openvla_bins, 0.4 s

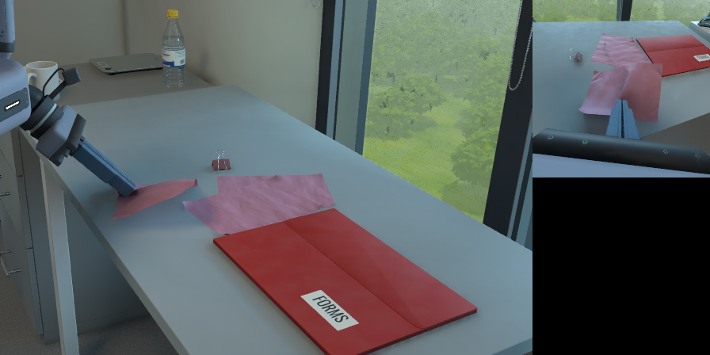R -245 16 1203, 68 63 38, 12 41 -90, 1. Camera 556, 3 -91 -41

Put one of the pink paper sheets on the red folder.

142 80 106 128 133 131 0
